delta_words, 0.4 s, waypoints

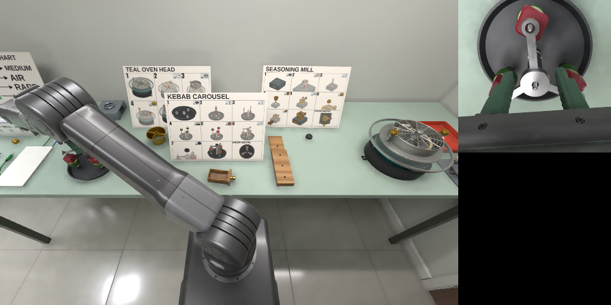R -615 599 534, 0 100 0, -48 0 88, 49. Base. Head 0 50. Camera 1577, 0 77 64, 100 0 0

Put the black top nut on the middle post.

R right 4 up 16 tipaway 0 open 1 B500500500
